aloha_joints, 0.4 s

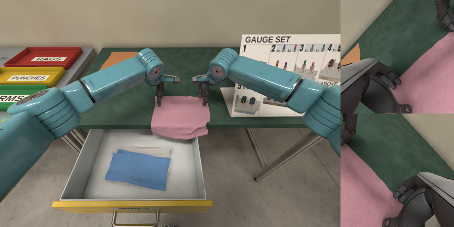R joints 85 25 -81 72 57 -69 47, 639 -144 870, -17 0 -99, 99 4 -17, 46, tips 15 16 125, 21 77 125, 4 78 125. L joints 82 9 -75 62 48 -75 51, 637 45 870, -17 1 -99, -99 3 17, 46, tips 15 -16 124, 21 -77 125, 4 -77 125. Torso joints 260. Base. Head 0 49. Camera 163 0 1312, 66 0 -75, 0 -100 0
[1.438, 0.158, -1.306, 1.090, 0.843, -1.308, 0.890, 0.48, 0.015, -0.016, 0.124, 0.021, -0.077, 0.125, 0.004, -0.077, 0.125, 1.488, 0.438, -1.413, 1.254, 0.997, -1.207, 0.828, 0.48, 0.015, 0.016, 0.125, 0.021, 0.077, 0.125, 0.004, 0.078, 0.125, 0.260, 0.000, 0.000, 0.000, 0.000, 0.850]

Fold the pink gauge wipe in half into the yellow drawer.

[1.438, 0.152, -1.307, 1.071, 0.845, -1.304, 0.882, 0.52, 0.015, -0.016, 0.124, 0.021, -0.084, 0.126, 0.004, -0.078, 0.125, 1.485, 0.432, -1.414, 1.238, 1.000, -1.204, 0.820, 0.53, 0.015, 0.016, 0.125, 0.021, 0.084, 0.126, 0.004, 0.079, 0.125, 0.260, 0.000, 0.000, 0.000, 0.001, 0.850]
